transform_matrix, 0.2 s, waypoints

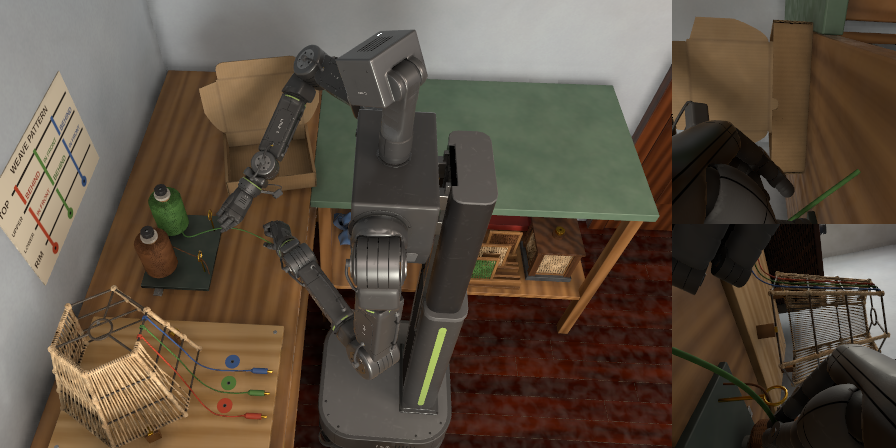R 478 -105 108, 63 18 -76, 4 97 26, 0, tips 12 35 106, 14 45 106, 5 37 57, -8 34 51, -18 34 46. L 366 -112 60, 71 -22 -66, 7 97 -25, 10, tips 13 -23 104, 13 -55 105, 5 -37 62, -9 -34 56, -18 -33 50. Base. Camera 105 819 1358, 5 -61 -79, -100 -7 0
right matrix: -0.779 0.039 0.626 0.478 0.190 0.966 0.176 -0.105 -0.597 0.256 -0.760 0.108; gripper: 0.000; thumb: 0.012 0.035 0.106; index: 0.014 0.045 0.106; middle: 0.005 0.037 0.057; ring: -0.008 0.034 0.051; little: -0.018 0.034 0.046
left matrix: -0.697 0.068 0.714 0.366 -0.130 0.967 -0.219 -0.112 -0.706 -0.246 -0.665 0.060; gripper: 0.010; thumb: 0.013 -0.023 0.104; index: 0.013 -0.055 0.105; middle: 0.005 -0.037 0.062; ring: -0.009 -0.034 0.056; little: -0.018 -0.033 0.050
base: 0.000 0.000 0.000

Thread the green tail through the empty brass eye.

right matrix: -0.779 0.039 0.626 0.478 0.189 0.966 0.176 -0.105 -0.598 0.256 -0.760 0.108; thumb: 0.013 0.044 0.103; index: 0.015 0.035 0.103
left matrix: -0.695 0.071 0.716 0.375 -0.128 0.967 -0.220 -0.115 -0.708 -0.244 -0.663 0.051; gripper: 0.003; thumb: 0.013 -0.028 0.104; index: 0.013 -0.050 0.105; little: -0.017 -0.033 0.050
